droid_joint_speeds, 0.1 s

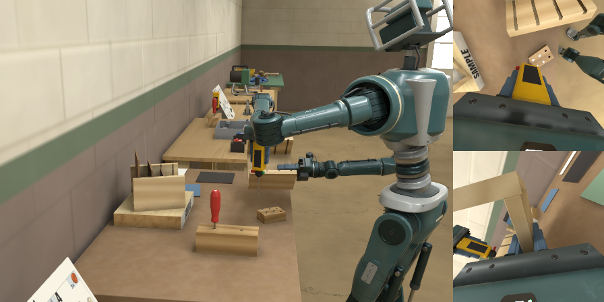R joints 10 17 -42 89 -3 5 -108, 505 17 121, 75 66 0, 43 -49 -76, 18. L joints 69 54 -69 109 -100 98 -20, 435 249 223, 0 1 -100, -95 -30 0, 42. Torso joints 484. Base. Camera -550 1544 680, 64 -72 -25, -75 -67 1

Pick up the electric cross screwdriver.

[-0.05, -0.08, 0.08, -0.06, -0.62, 0.05, -0.64, 1.00, -0.10, -0.03, -0.08, 0.22, 0.00, -0.07, -0.65, 0.71, 0.000, 0.000, 0.000, 0.00]
